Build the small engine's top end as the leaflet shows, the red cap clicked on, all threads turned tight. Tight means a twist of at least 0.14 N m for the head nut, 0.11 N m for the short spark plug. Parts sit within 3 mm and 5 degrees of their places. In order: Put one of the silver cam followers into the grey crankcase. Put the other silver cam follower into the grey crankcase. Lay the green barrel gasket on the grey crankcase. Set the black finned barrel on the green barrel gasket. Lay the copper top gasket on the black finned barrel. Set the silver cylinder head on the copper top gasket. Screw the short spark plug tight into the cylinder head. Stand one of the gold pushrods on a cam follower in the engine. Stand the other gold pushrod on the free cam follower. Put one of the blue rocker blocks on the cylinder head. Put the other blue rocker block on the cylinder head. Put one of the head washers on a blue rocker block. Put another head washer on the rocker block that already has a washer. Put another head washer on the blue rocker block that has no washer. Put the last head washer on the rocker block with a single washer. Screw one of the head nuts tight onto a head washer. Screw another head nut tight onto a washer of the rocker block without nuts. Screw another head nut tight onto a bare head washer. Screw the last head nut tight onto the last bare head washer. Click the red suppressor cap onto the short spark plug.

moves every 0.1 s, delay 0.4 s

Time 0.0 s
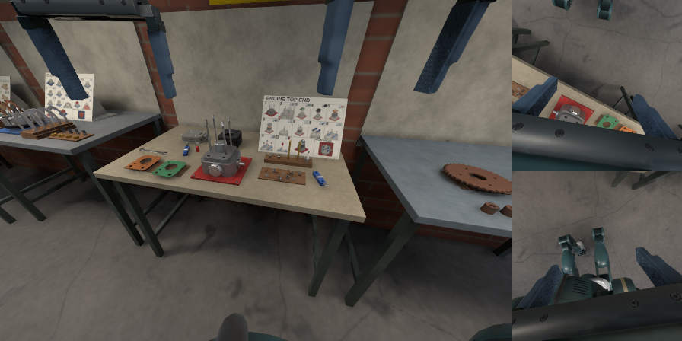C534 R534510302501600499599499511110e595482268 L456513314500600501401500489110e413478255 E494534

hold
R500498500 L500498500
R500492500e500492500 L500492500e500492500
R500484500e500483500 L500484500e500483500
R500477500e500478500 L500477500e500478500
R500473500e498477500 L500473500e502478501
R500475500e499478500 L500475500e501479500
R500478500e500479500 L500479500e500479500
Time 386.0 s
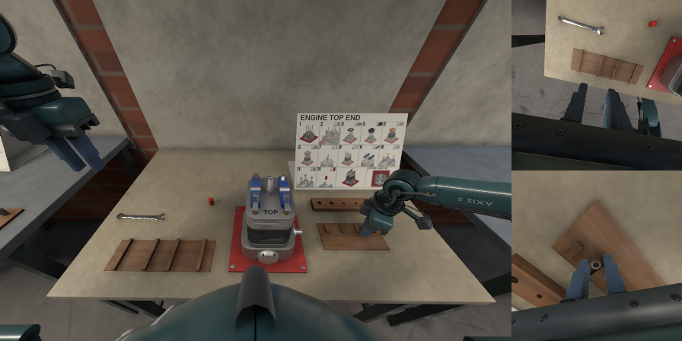C541 R587629321500600500451500413016e628540268 L418556315500600500600500501029e372531263 E500541

R500490502501499500500
R499479502501495500500
R492470501500481499500
R485466501499467499500
R477466502499460500500e496487507
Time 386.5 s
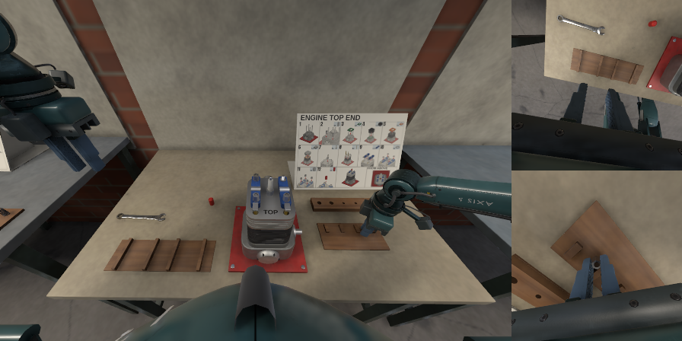C541 R587629320500600500451500413013e628540267 L418556315500600500600500501029e372531263 E500541

R473468503499459500500e494486511
R471470503500459499500e491486515
R469472503500458500500
R468473503499458500500
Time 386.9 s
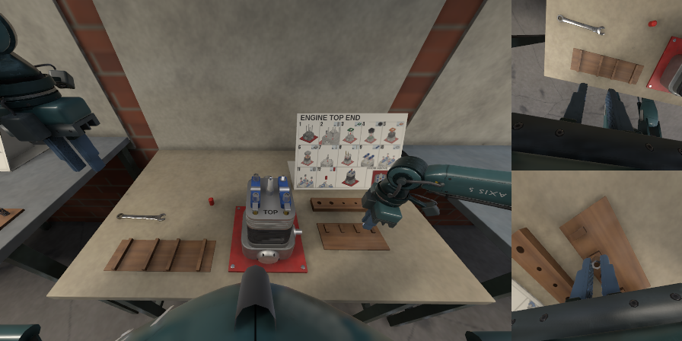C541 R583616321500600500483500401013e628536267 L418556315500600500600500501029e372531263 E500541

R468474503499458499500
R468474503500459500500
R467474503500459500500e483485519
R467474503500458500500e480484520
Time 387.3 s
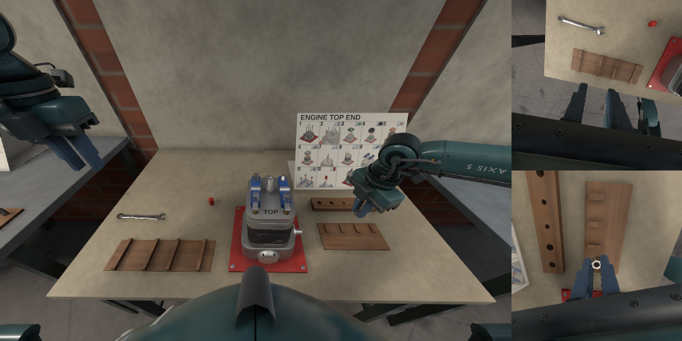C541 R568602322500600500550500413013e624530274 L418556315500600500600500501029e372531263 E500541

R467475504500458500500
R467475503499458500500
R467475503500459500500
R467475503500459500500
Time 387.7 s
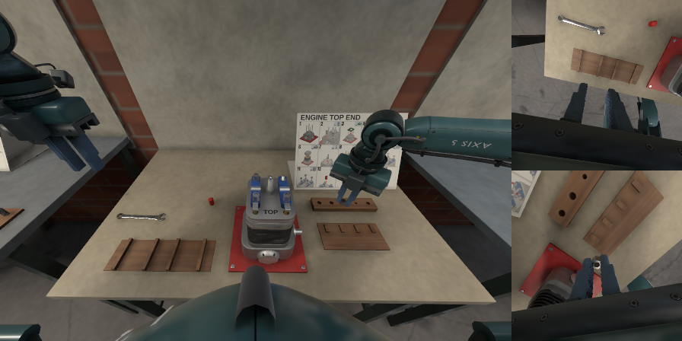C541 R556592323501600501587500452013e616524282 L418556315500600500600500501029e372531263 E500541

R467475503500458500500e475487517
R466476503500458499500
R466476504500460499500
R465477504500467500500
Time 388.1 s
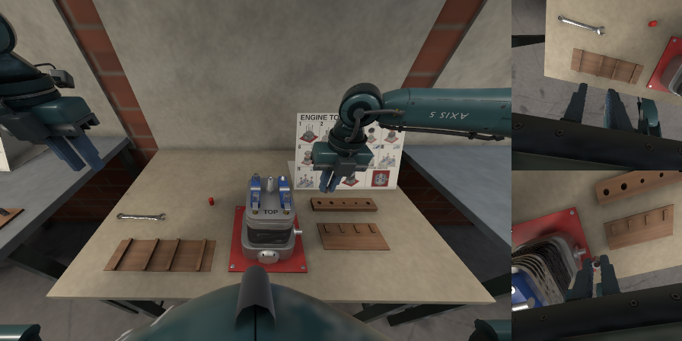C541 R542581325500600501599500511013e607520290 L418556315500600500600500501029e372531263 E500541

R466480503500475500500
R473489502500486500500
R482497502
R492501501
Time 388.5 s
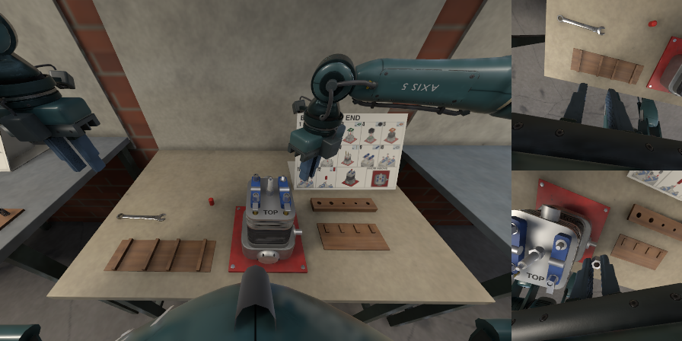C541 R526570326501600500572499569013e595516297 L418556315500600500600500501029e372531263 E500541

hold
R500501500
hold
hold
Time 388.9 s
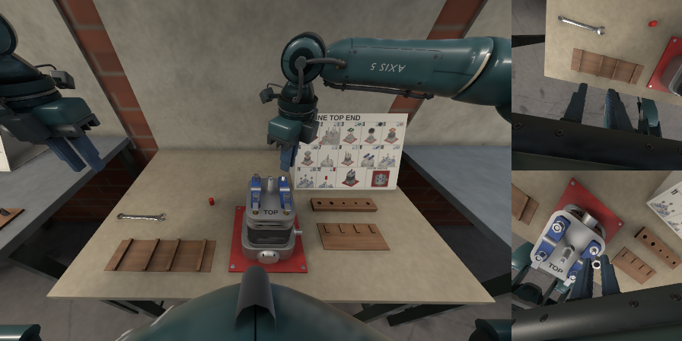C541 R518567327501600500563499577013e588515301 L418556315500600500600500501029e372531263 E500541

hold
hold
R501501500
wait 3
R499506500e500501500
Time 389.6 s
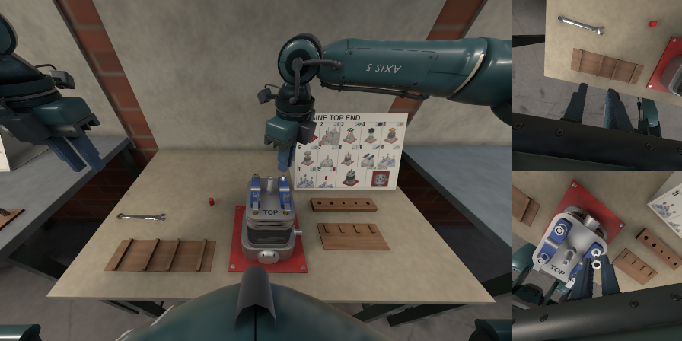C541 R518568327501600500564499577013e588515301 L418556315500600500600500501029e372531263 E500541

R499512499500500501500e501503500
R499513499e501504501
R500509500
R500508500
R500508500
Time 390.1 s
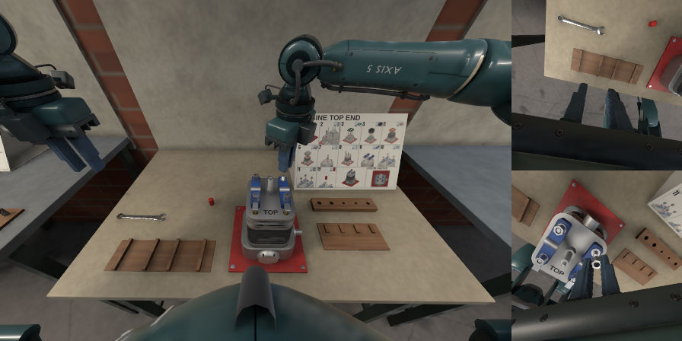C541 R518570327500600500564500577013e588515301 L418556315500600500600500501029e372531263 E500541

hold
R500501501500500500500
hold
hold
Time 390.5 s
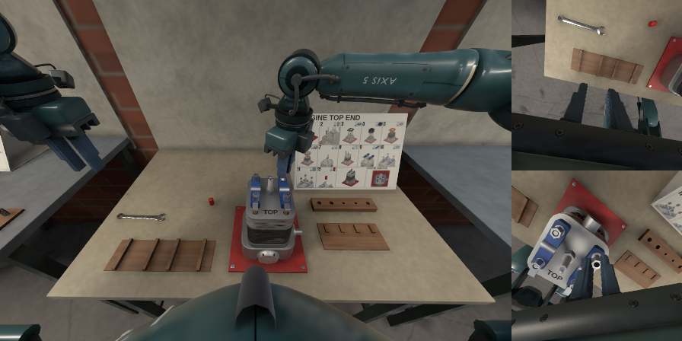C541 R517574327500600500564500577013e589517301 L418556315500600500600500501029e372531263 E500541

R500501501500524500500
R500501501500548500500e499492497
R500501501500558501500
R500501501500558501500e498488496
R500501501500558501500
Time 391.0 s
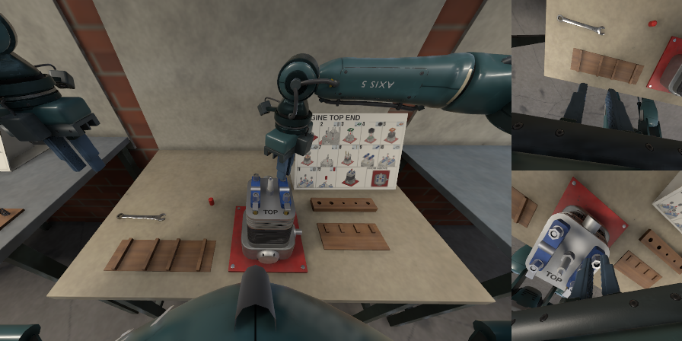C541 R517574327500600500566500575013e588516301 L418556315500600500600500501029e372531263 E500541

R500501501499559501500
R500501501499559501500e497489496
R500501501500559500500
R500501501500559500500
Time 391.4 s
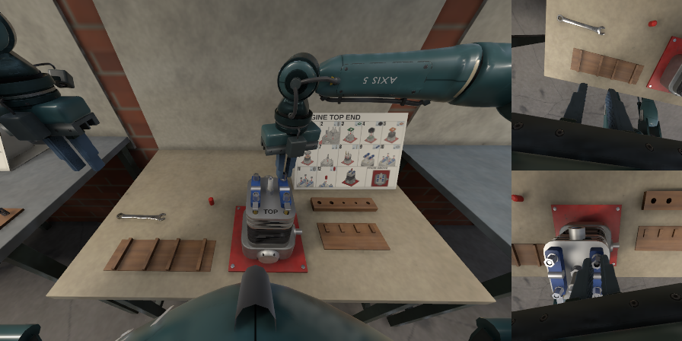C541 R517574327500600500600500502013e588512300 L418555315500600500600500501029e372531263 E500541

R500501501500558501500e496487495
R500501501500558501500
R500501501500558500500
R500501501500559500500e493486494
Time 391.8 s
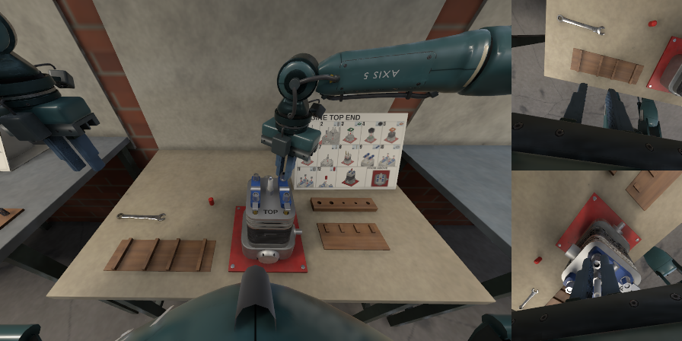C541 R518574327500600500566500425013e586507298 L418556315500600500600500501029e372531263 E500541

R500501501500559501500
R500501501500558501500
R500501501500558500500e490483492
R500501501500558500500
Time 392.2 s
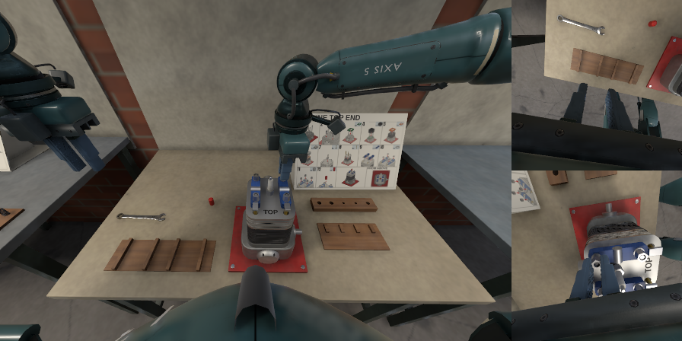C541 R518574327500600500487500401013e584501296 L418556315500600500600500501029e372531263 E500541

R499501501500558500500
R499501501500558501500e487483491
R499500501500558501500e490487493
R499500501500558501500e494494496
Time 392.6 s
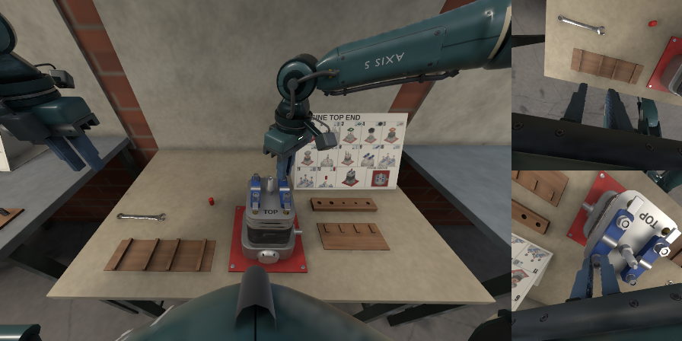C541 R518574327500600500416500446013e580495293 L418556315500600500600500501029e372531263 E500541

R499500501500559501500e498498499
R499500501500559501500e500500500
R499500501500558501500e499499500
R499500501500558501500e498499499
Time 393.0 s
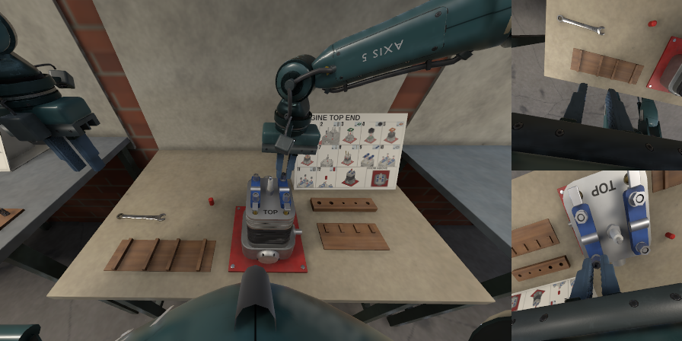C541 R518574327500600500407500538013e577490290 L418556315500600500600500501029e372531263 E500541

R499500501500554501500
R499500501500534501500
R499500501500513501500
hold
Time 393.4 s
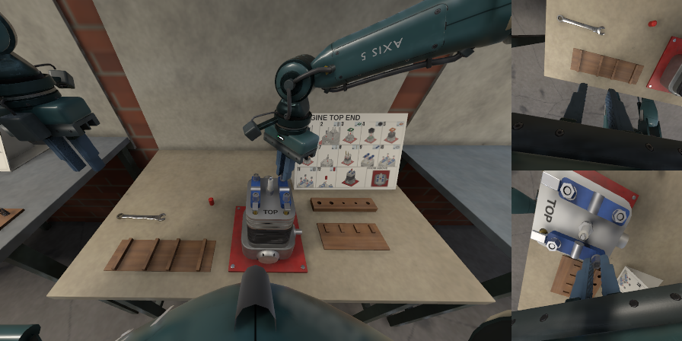C541 R518574327500600500459500591013e576489290 L418556315500600500600500501029e372531263 E500541

hold
R499500501500475500510
R499500501500451500509
R500501500500441500500
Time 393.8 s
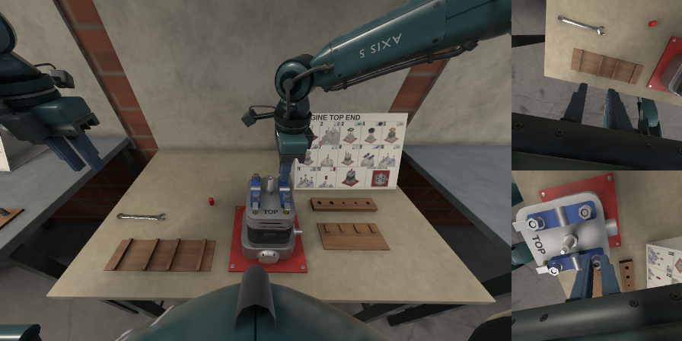C541 R518574327500600500499500600013e574488288 L418556315500600500600500501029e372531263 E500541

R501500500501441500500
R500500500501441500500
R500500500501441499500
R500500500500441499500e507513507
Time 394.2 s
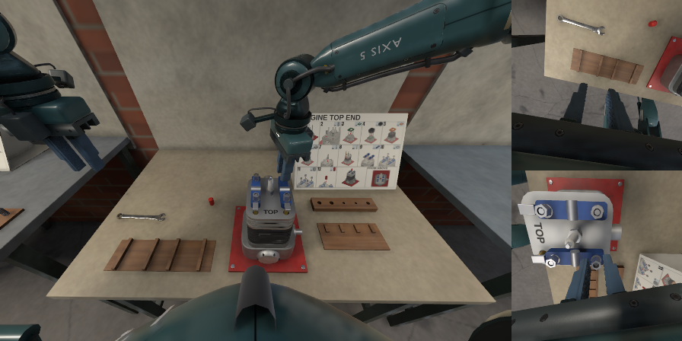C541 R518574327500600499446500584022e579493291 L418556315500600500600500501029e372531263 E500541

R500500500500441499500
R500500500500441500500
R500501500500441500500
R500501500501441500500e505513505
